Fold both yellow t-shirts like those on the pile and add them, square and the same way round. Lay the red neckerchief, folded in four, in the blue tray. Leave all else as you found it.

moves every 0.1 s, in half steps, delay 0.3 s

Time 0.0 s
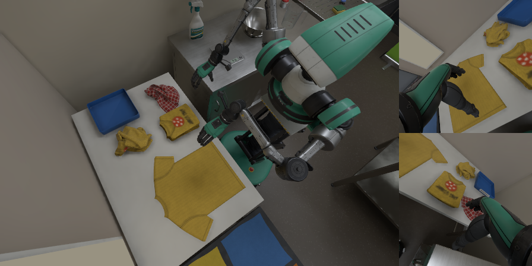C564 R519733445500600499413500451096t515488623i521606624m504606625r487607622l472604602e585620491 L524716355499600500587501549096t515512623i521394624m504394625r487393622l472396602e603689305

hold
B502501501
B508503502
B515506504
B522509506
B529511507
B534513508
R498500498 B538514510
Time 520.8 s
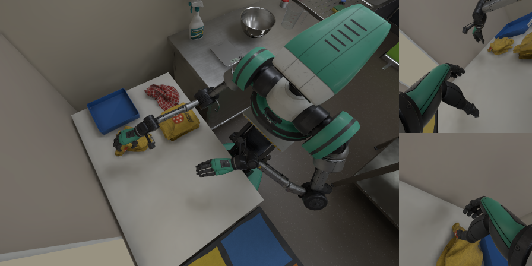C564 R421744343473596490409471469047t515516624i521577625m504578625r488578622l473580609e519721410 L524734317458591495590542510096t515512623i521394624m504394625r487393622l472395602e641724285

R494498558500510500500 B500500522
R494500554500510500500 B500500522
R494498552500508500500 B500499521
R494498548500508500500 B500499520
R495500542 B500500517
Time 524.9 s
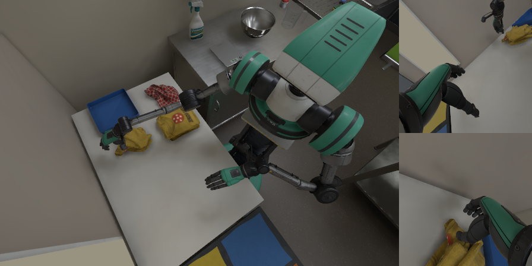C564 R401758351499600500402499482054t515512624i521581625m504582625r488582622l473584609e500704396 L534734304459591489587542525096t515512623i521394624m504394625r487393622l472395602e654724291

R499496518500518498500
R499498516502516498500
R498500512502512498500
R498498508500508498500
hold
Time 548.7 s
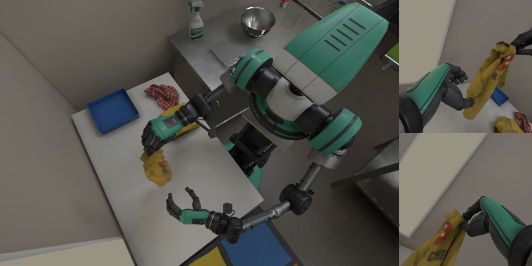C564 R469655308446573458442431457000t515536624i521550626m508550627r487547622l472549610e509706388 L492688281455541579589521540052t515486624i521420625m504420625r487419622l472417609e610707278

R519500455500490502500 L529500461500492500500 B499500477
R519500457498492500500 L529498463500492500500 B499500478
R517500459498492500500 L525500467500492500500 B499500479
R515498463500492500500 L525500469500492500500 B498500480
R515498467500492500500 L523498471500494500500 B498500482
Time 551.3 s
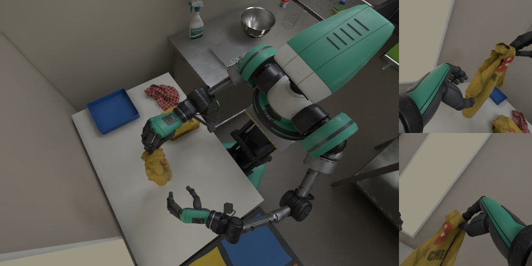C564 R470655309449572453446431452000t515536624i521550626m508550627r487547622l472549610e513702398 L493687282456541580590520539052t515486624i521420625m504420625r487419622l472417609e610709273

R506498506500480498500 L508490502
R504498506500480500500 L506490502
R502498508500480500500 L506490502502502498500
R504500506500480500500 L506490502
R504500506502480500500 L508490500
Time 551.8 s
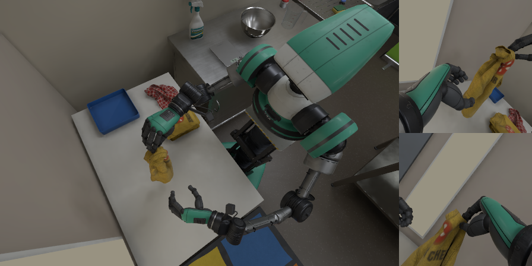C564 R472655310461573444457432441000t515536624i521550626m508550627r487547622l472549610e512702403 L495684282459540582591518537052t515486624i521420625m504420625r487419622l472417609e610708272

R504500506502480500500 L508490500500502500500
R504498506500480500500 L506490500502504498500
R504498506500480498500 L506490502
R504498506500480498500 L506490502502502498500
R504498506500480500500 L508490502502502498500
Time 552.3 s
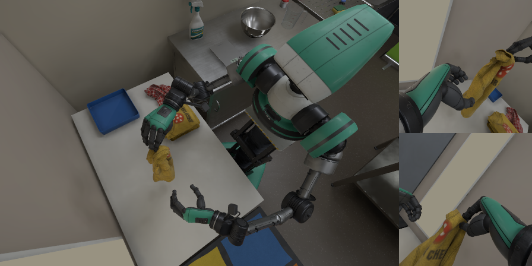C564 R473655312471573438468432434000t516536624i521550626m508550627r487547622l472549610e511702407 L497682282461540583592517536052t515486624i521420625m504420625r487419622l472417609e610707271

R504498506500480500500 L508490502
R504500506502480500500 L506490502502502498500
R504498506502478500500 L506492502
R504498506500480500500 L506490502502504498500
R504498506500480498500 L508490502
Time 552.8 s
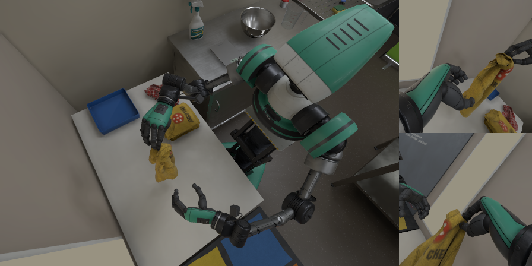C564 R474654313483573434480432429000t516536624i521550626m508550627r487547622l472549610e510700408 L498679283463539584593515534052t515486624i521420625m504420625r487419622l472417609e611706270

R504500504500480498500 L506490502
R504498504500480500500 L508490502502502498500
R504498506502480500500 L508490502
R504498506502480500500 L506490502502502498500
R504500504500480500500 L506490502
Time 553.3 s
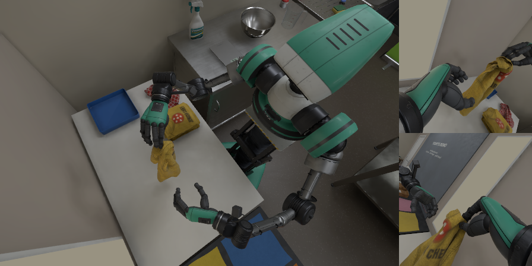C564 R476654314496573432493432427000t516536624i521550626m508549626r487547622l472549610e509699408 L500677283465539585594513533052t515486624i521420625m504420625r487419622l472417609e611705270

R504500504500480498500 L506490500500502500500
R504498506502480498500 L508490500500504498500
R504498506502480500500 L508490500502504498500
R504498504500480500500 L508490502
R504498504500482500500 L506492502502502500500
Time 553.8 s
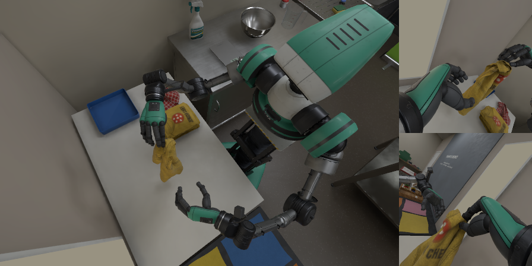C564 R478654315509574433507432427000t516536624i521551626m508549626r487547622l472549610e508695406 L502675283467538586594511531052t515486624i521420625m504420625r487419622l472417609e611704269

R504498504500484500500 L504492502
R502500502502488500500 L504494502
R500500502502492500500 L504494502500500498500
hold
hold
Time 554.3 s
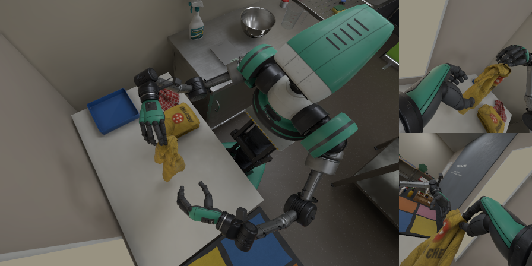C564 R479654316520574435519432429000t517536624i521551626m508549626r487547622l472549610e507692403 L503672284469537588595510529052t515486624i521420625m504420625r487419622l472417609e611704268

R502498500 L500500500
hold
hold
hold
hold
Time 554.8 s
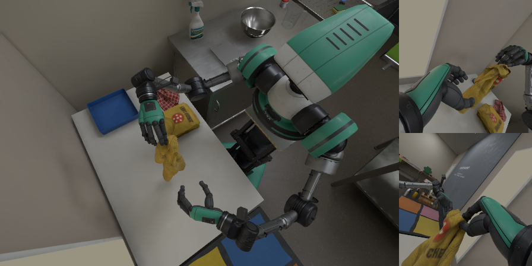C564 R479654316521574437521433429000t517536624i521551626m508549626r487547622l472549610e507691403 L504672284470537588595509529052t515486624i521420625m504420625r487419622l472417609e611703268

hold
hold
hold
hold
L500500502
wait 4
L496498506t500495500i500505500m500505500r500505500l500504500
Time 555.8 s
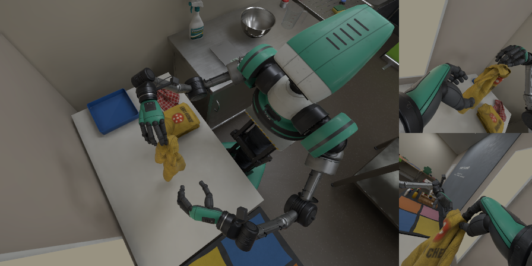C564 R479654316521574437521433428000t517536624i521551626m508549626r487547622l472549610e507691403 L504672284470537588595509529052t515486624i521420625m504420625r487419622l472417609e611703268

L492496510
L485494517502502500500t500495500i500505500m500505500r500505500l500504500
L481494523502502498500t500493499i500503500m500502500l500503500
L479492525t500499500i500501500l500501500
L479492525500500498500t500494499i500504499m500502499l500501500
L479492523t500502500i499500500m499500500
L479492525i500499500
